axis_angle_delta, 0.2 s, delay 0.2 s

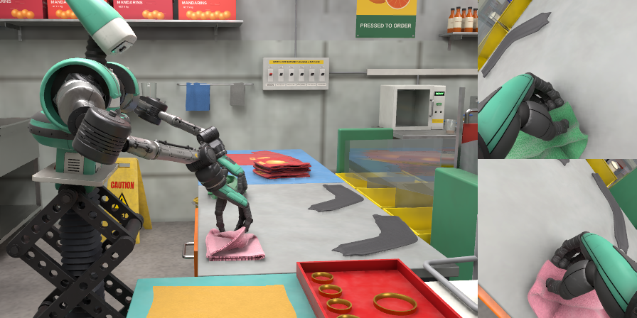R 420 -202 817, -9 -4 -100, 95 30 -9, 27, tips 14 25 125, 21 67 125, 4 68 125, -13 66 122, -28 69 109. L 443 194 818, -9 2 -100, -95 31 9, 26, tips 15 -25 125, 21 -65 126, 4 -67 125, -13 -67 121, -28 -69 109. Base. Camera 349 -1511 1240, 7 98 -17, 100 -7 0

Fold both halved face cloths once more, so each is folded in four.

right position: 0.1 0.0 -0.2; rotation: 0.75 -0.64 -0.17 0.1; gripper: 0.5; thumb: 0.1 0.8 -0.1; index: 0.0 -0.6 0.0; middle: 0.0 -0.6 0.0; ring: 0.0 -0.8 0.0; little: 0.1 -0.8 0.0
left position: 0.1 0.0 -0.3; rotation: -0.52 -0.84 0.17 0.1; gripper: 0.9; thumb: 0.1 -0.9 0.0; index: 0.0 1.1 0.0; middle: 0.0 0.9 0.0; ring: 0.0 0.8 0.0; little: 0.0 0.8 0.0
base: 0.0 0.0 0.0
